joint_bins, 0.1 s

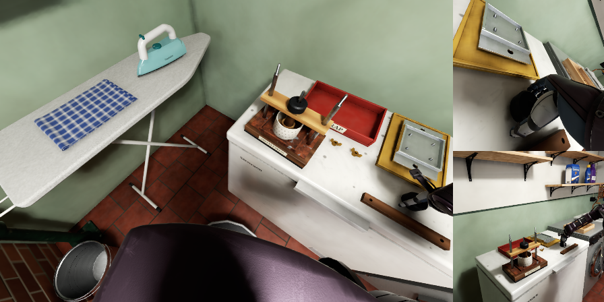R joints 91 86 -126 99 38 -55 103, 388 -521 17, 1 0 -100, 49 -87 0, 73, tips 13 -4 104, 18 82 106, 3 82 106, -11 82 102, -24 81 89. Torso joints 698. Base. Head 15 60. Camera 114 14 552, 47 13 -87, 27 -96 0

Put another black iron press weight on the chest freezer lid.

132 132 133 132 132 122 120 240 128 127 128 128 130 128 128 131 128 128 131 128 128 130 126 128 128 128 128 128 128
